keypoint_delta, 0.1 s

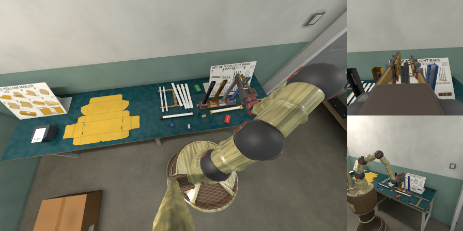R 474 632 607, -15 -4 99, 99 0 15, 26. Base. Head -9 64. Camera 1724, 0 90 43, 100 0 0

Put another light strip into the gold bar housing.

R500500500496500499505500501 B500500500
